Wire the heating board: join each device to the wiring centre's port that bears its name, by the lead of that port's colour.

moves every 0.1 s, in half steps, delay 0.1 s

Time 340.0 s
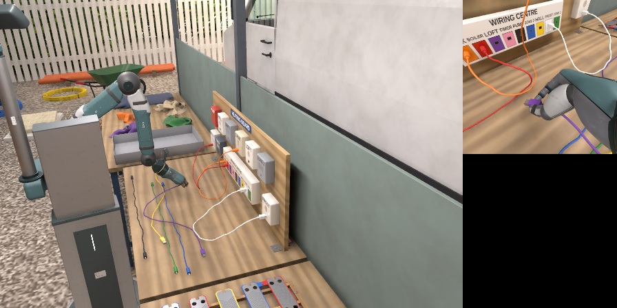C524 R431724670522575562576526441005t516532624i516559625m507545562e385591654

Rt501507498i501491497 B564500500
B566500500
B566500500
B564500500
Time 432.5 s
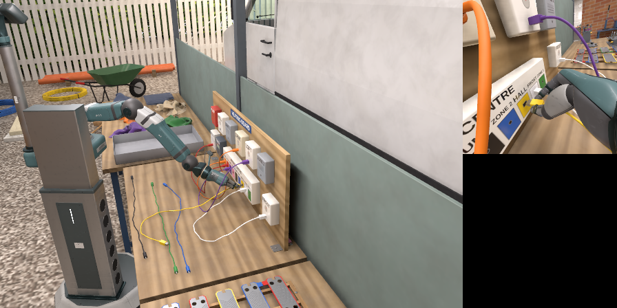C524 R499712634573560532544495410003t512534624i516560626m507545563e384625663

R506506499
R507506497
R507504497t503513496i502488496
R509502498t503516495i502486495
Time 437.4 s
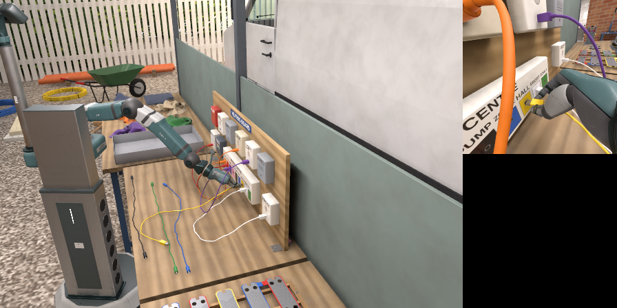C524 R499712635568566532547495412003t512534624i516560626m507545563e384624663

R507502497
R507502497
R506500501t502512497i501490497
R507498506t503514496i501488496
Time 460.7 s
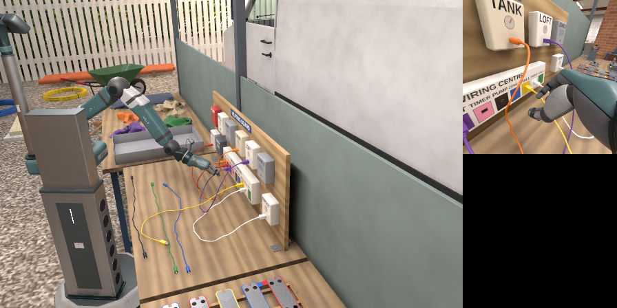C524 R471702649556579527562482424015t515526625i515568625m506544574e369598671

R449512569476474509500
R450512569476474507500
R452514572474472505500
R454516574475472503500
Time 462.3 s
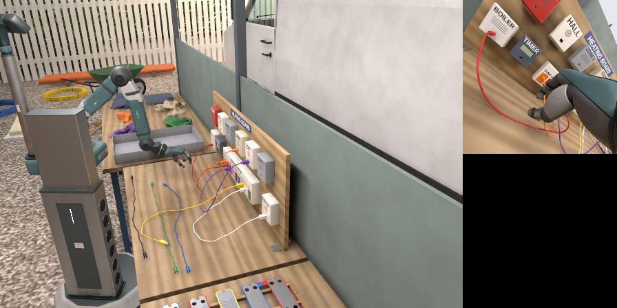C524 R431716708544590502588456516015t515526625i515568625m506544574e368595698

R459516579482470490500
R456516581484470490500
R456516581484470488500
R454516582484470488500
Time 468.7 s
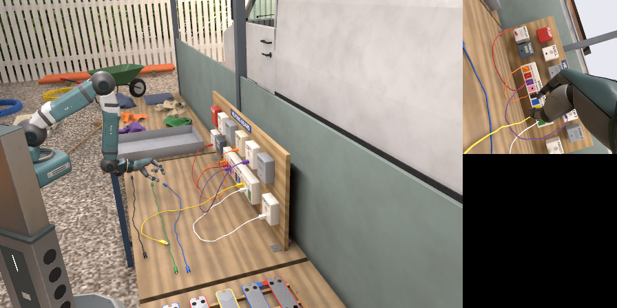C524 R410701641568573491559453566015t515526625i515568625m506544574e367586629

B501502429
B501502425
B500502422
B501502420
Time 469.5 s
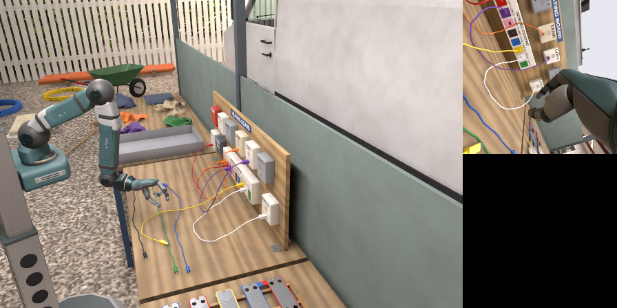C524 R421701577556573460583453530015t515526625i515568625m506544574e377586585

B502502414
B502502413
B502502414
B502502416
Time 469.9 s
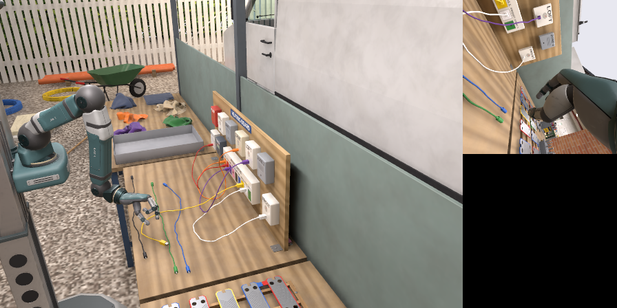C524 R415701549545573449588453511015t515526625i515568625m506544574e375586569

B502503418
B502503422
R500500500 B502503425
B501503428
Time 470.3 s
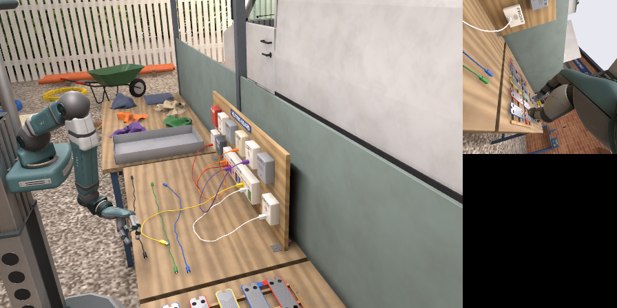C524 R403701520532573439588453490015t515526625i515568625m506544574e368586549

B501503432
B501503438
B501503444
B501503449
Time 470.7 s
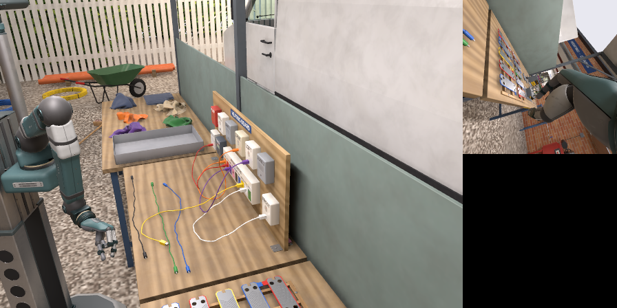C524 R388701500520573434584453473015t515526625i515568625m506544574e359586534

R500500500 B500503454
B500503460
B500503467
B500503475
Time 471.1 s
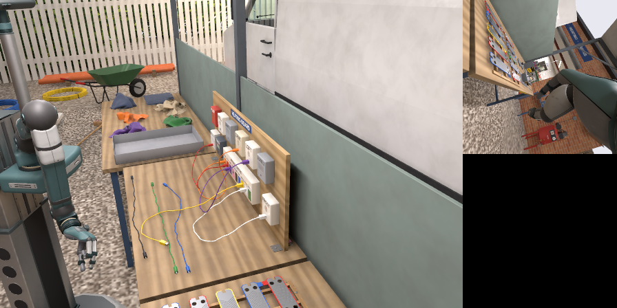C524 R375701488511573432580453462015t515526625i515568625m506544574e350586525

R502500502 B500503480
B500503488
hold
hold
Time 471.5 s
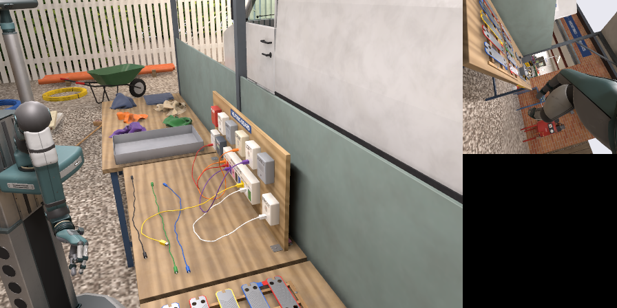C524 R371701484508573432578453458015t515526625i515568625m506544574e347586522

hold
R523496517495490505500 B500500500
R547496539490480510500
R556508563489474514500
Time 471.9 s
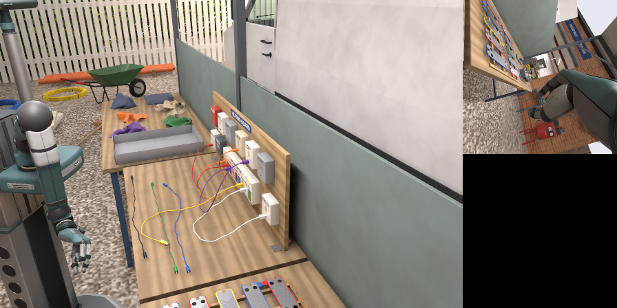C524 R374700486509571431581454463015t515526625i515568625m506544574e348586523

R553522577489472512500
R551528585490470510500
R551532589492470510500
R548530592492470510500
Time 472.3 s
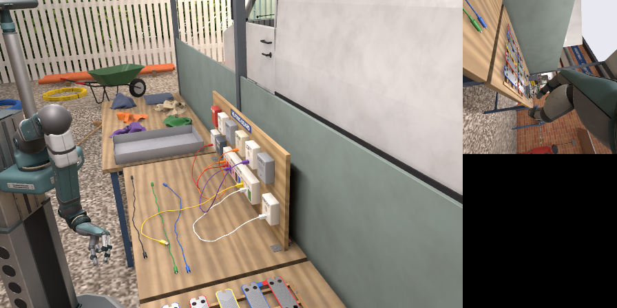C524 R386706504519566428591460487015t515526625i515568625m506544574e362593531

R546528592492470510500
R544526593492468510500
R544526593494468511500
R543524595494468511500
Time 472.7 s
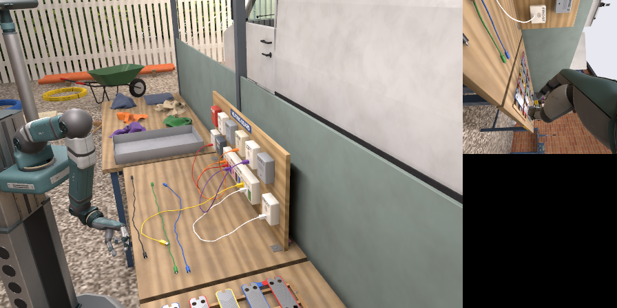C524 R394710521529564429594466508015t515526625i515568625m506544574e371598538

R541522595492468510500
R539520594492468510500
R539518594492468510500
R540516592492468510500
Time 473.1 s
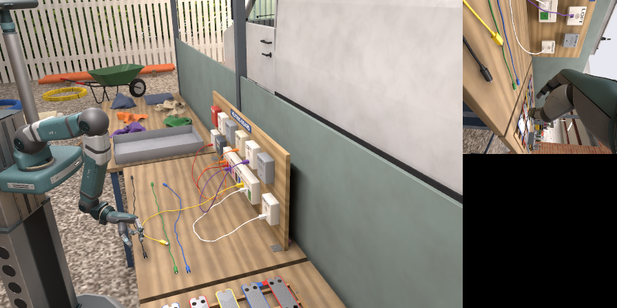C524 R404715543541562434591476534015t515526625i515568625m506544574e382602556

R538516592489468512500
R536514591489468512500
R534514589489468512500
R532516580489470512500
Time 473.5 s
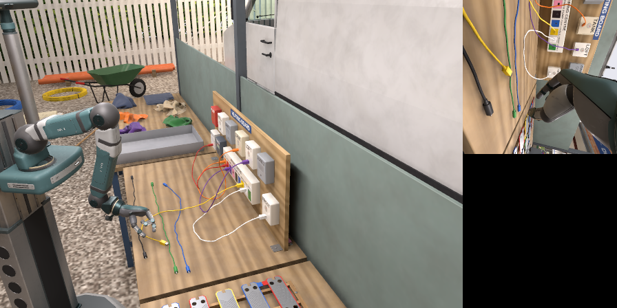C524 R411718560550561439583486554015t515526625i515568625m506544574e385602568

R528518569489474512500
R524524550491480512500
R520528531492486510500
R511520515496492507500
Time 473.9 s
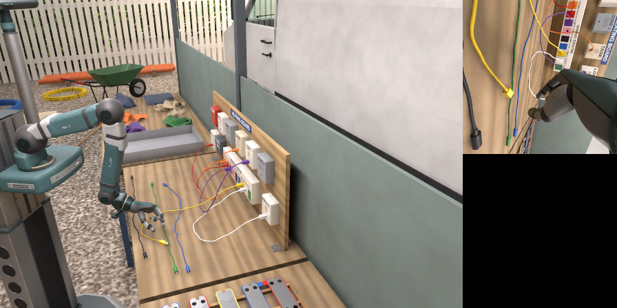C524 R417723572555561443574498568015t515526625i515568625m506544574e387601579

R503508507
hold
R498500502500500500500
R500500500
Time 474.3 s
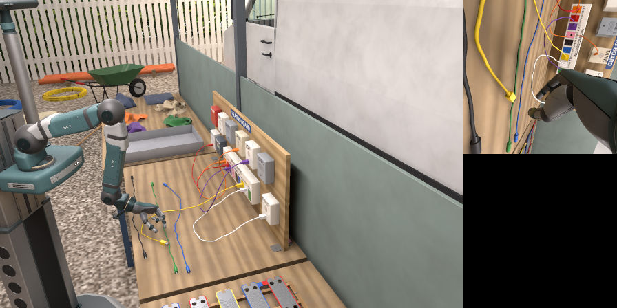C524 R418725573555561443572500569015t515526625i515568625m506544574e387602581

hold
hold
R500522498
R498542498
R501548496
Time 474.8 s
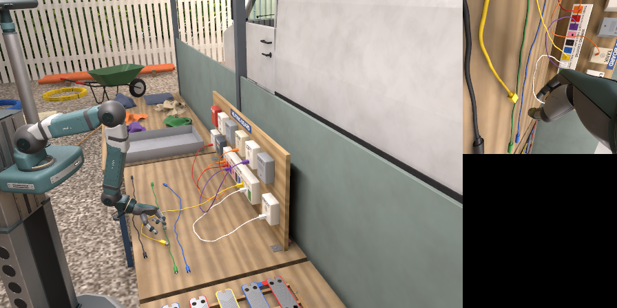C524 R418728573554561443572500569015t515526625i515568625m506544574e387604581

R501544496
R501538496
R502534498500500500500
R504530499
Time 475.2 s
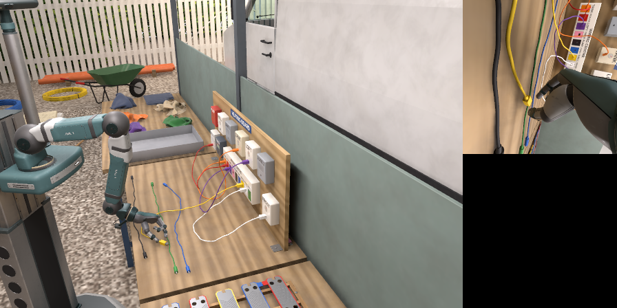C524 R418737572554561442573500569015t515526625i515568625m506544574e389614580

R504524499
R500514498502502500500
hold
R500500500500500500500
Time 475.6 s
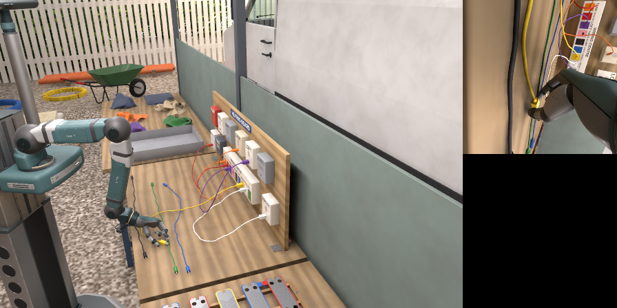C524 R419741572554562442573500568015t515526625i515568625m506544574e390619580

hold
Rt500505500i500495500
hold
Rt500505500i500495500
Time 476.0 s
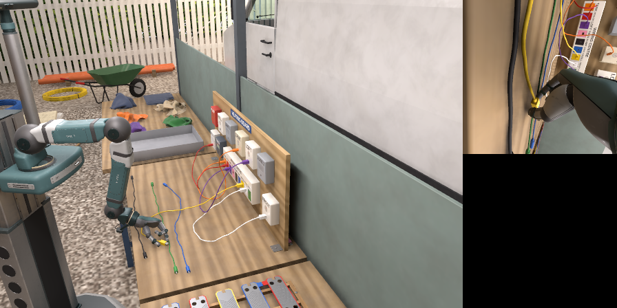C524 R419741572554561442573500568012t515528625i515566625m506544574e390619580

Rt500505500i500495500
Rt500505500i500495500
Rt500505500i501495500
Rt501504498i501495498m500500499
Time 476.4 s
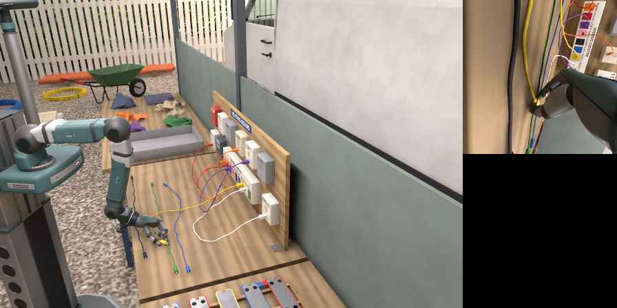C524 R419741572554561442573500568005t515533625i515561626m506544575e390619580

Rt501511496i502489496m500500497
Rt502517493i503483493
Rt502518494i503483494m500500497
Rm500500497
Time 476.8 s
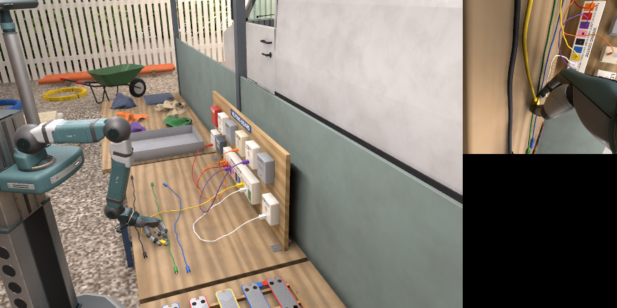C524 R419741572554561442573500568003t516534624i516560625m506544572e390619580

R500492500i502483493m500500497
R498484500m500500497
R496470501i502482493m500500497
R495458505
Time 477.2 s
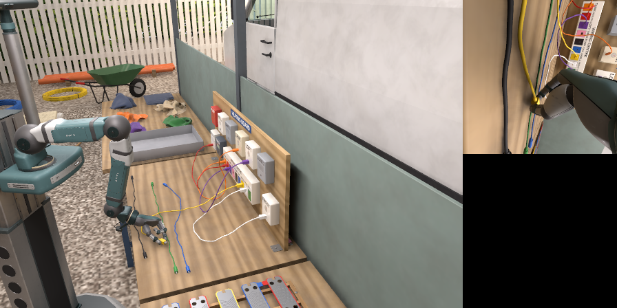C524 R418739572554562442573500568003t516534624i516560625m506544569e390617580

R493456505i503483494m500500497
R493462505500500500500
R495476503
R498490500500500500500m500500497
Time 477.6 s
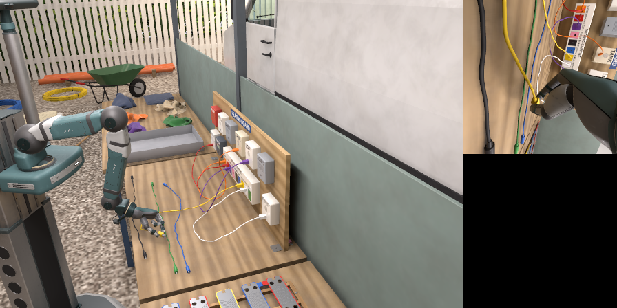C524 R417730573554562443573500569003t516534624i516560625m506544566e389609580

hold
hold
R484494527500494500500
R468488555500486500500
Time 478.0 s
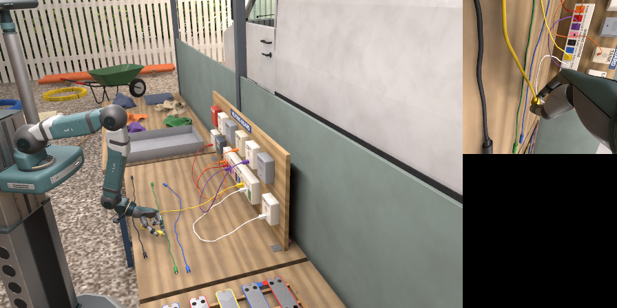C524 R417730573554562443572500569003t516534624i516560625m506544563e388608580

R463482578500480500500
R468482583500478500500
R482488555502484500500
R493496521
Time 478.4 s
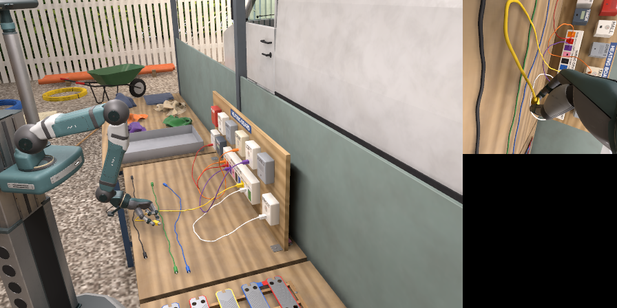C524 R410726589562562452562500579003t516534624i516560625m506544563e388606591

R499500504
hold
hold
B507500499
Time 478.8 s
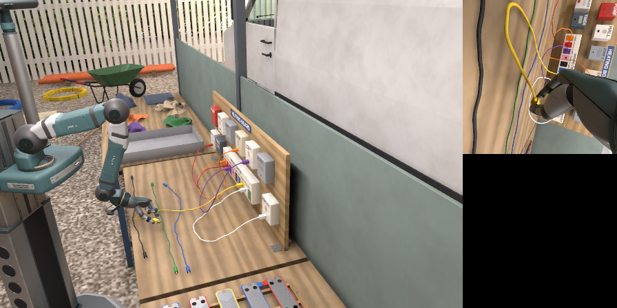C524 R410726590562562453561499579003t516534624i516560625m506544563e387605594

B520500497
B535500494
B547499491
B556499489
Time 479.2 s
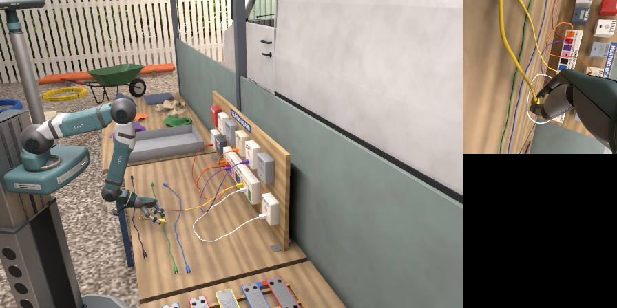C524 R422726587562562452562499579003t516534624i516560625m506544563e400606590

B561499491
B562499492
B559499492
B552499493
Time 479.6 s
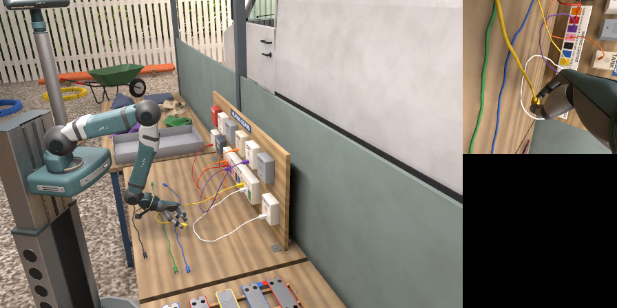C524 R444726578560562451564499577003t516534624i516560625m506544563e419605584

B542500495
B529500497
B515500499
hold
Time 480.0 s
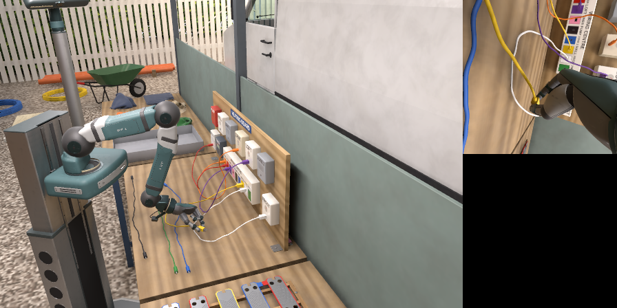C524 R460726573560563450565500576003t516534624i516560625m506544563e437605578

hold
hold
hold
R500502498500500500500
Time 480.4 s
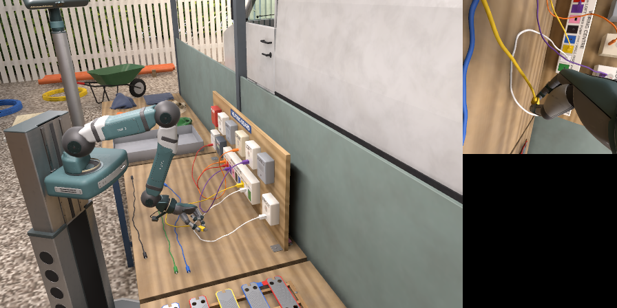C524 R460726573560562450565499576003t516534624i516560625m506544563e438605577

R500500500
hold
hold
hold
R503478525500492500500
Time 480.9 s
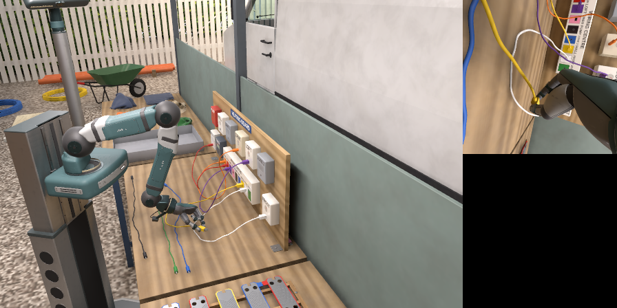C524 R460726573560562450565499576003t516534624i516560625m506544563e438606577

R503456554500486502500
R494454578499478504500
R484464593499474504500
R479470600500472502500
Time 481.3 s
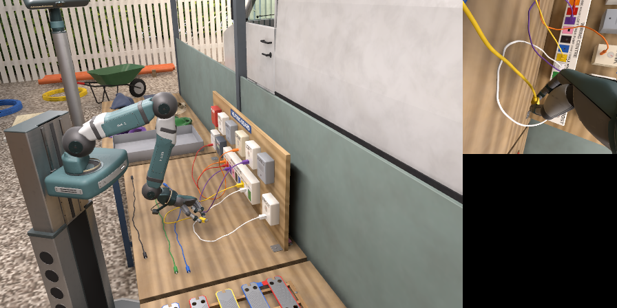C524 R460718585564563457555501583003t516534624i516560625m506544563e433595588

R478470604500470502500
R478470604500470502500
R478470604500472502500
R482470603502472502500
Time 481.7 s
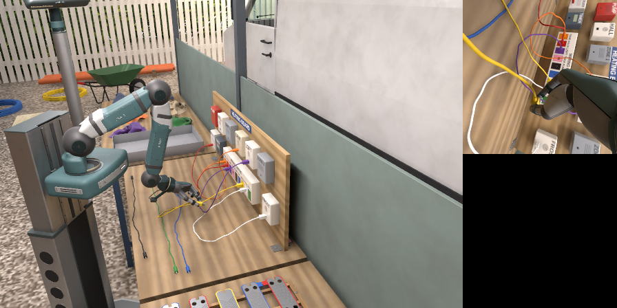C524 R455712607571564471536502593003t516534624i516560625m506544563e425587602

R484468605500474502500
R484466605500474502500
R484466603500476500500
R486466603502476500500
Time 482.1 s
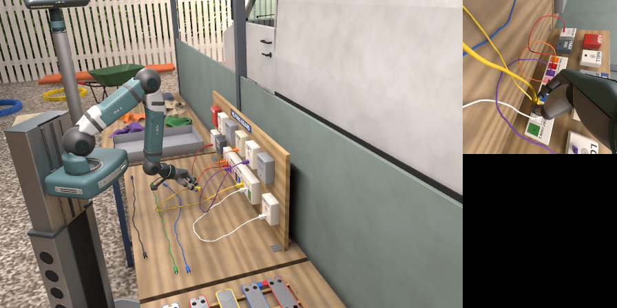C524 R452705629575565484518503598003t516534624i516560625m506544563e413578612

R488466604502478500500
R488464604502480500500
R490462604500480500500
R492462605500482500500
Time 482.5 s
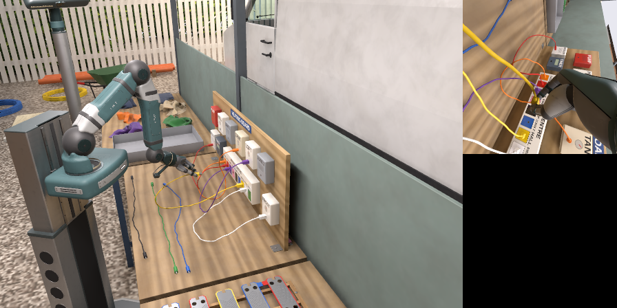C524 R451699648576565495505502600003t516534624i516560625m506544563e406573616

R492464603502482500500t501516495i503482493m500501500
R494462603502484500500
R496462604502486498500
R499460602502486498500
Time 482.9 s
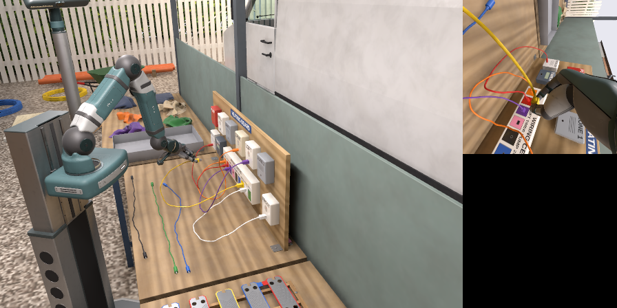C524 R450691670576564505492502600003t515534624i516560625m506545563e397569619

R503460603502488498500
R505460603502488500500
R509462602502490500500
R513462601502492498500
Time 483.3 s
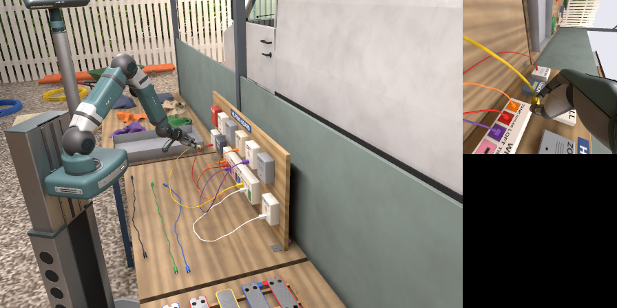C524 R451683691576564512483501599003t515534624i516560625m507545563e393569622

R520462598502492498500
R524466589
R529472574
R533482554
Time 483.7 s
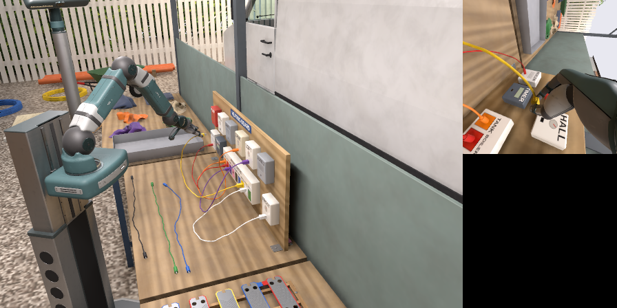C524 R455675712576563516478501598003t515534624i516560625m507545563e392573627

R535488538
R523494519502502498500
hold
hold
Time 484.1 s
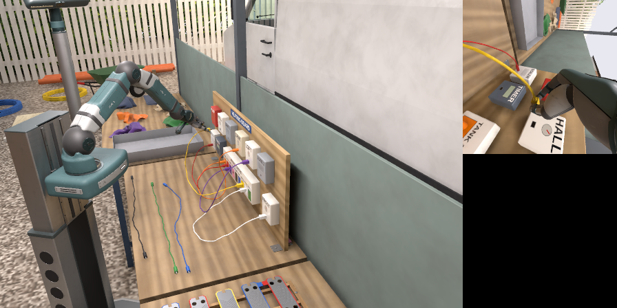C524 R462673721576563516479501598003t515534624i516560625m507545563e394577630

R498498500
hold
hold
hold
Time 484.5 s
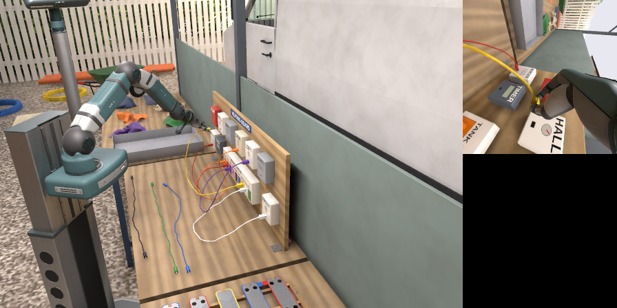C524 R462672721576563517479500598003t515534624i516560625m507545563e394577630

hold
hold
R516500493498502502500
R533498489498506502500
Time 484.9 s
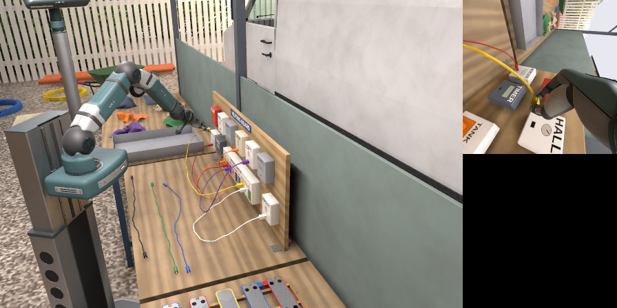C524 R462672721576563516479500598003t515534624i516560625m507545563e395577630

R539498488500506502500
R533500489499506504500
R528500492500506502500
R526500493500504502500
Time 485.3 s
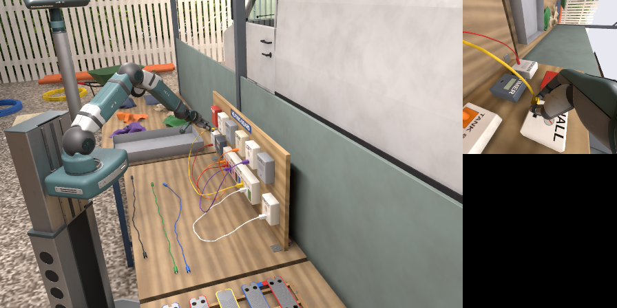C524 R469672718576564513483501599003t515534624i516560625m507545563e397579629

R519500498
R510498502
R503500503500500500500
R503500503
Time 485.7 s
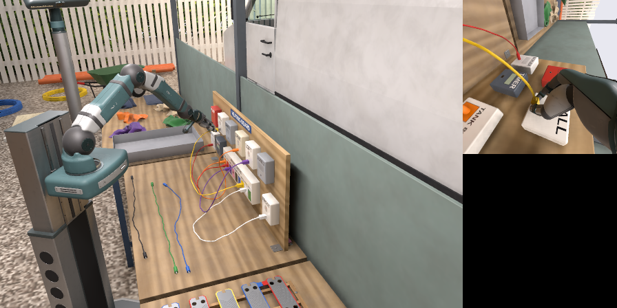C524 R473672718575565511485501599003t515534624i516560625m507545563e398580629

R506500501
R508500502
R508500502
R510500502
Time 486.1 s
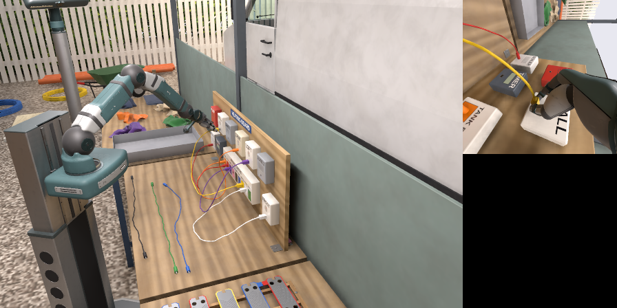C524 R473672718575565511485501599003t516534624i516560625m507545563e399581629

R512500503500502500500
R514500503
Rt498516494
hold
